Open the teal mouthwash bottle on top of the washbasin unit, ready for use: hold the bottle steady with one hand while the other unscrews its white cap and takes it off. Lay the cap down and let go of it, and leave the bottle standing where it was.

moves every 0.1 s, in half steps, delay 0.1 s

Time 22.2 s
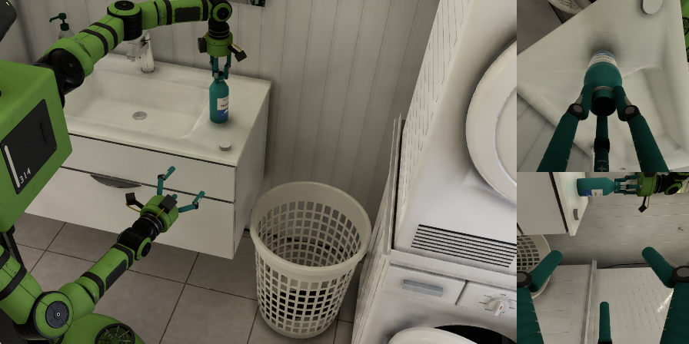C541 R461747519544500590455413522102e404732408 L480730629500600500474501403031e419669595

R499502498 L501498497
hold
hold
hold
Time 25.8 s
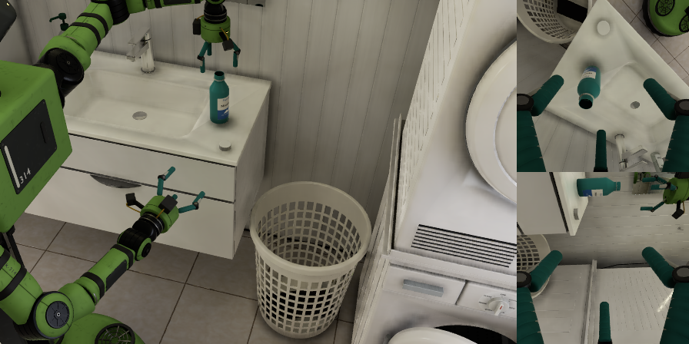C541 R461747519544500590455413522102e404732408 L478707609500600500438500421102e410659597

done
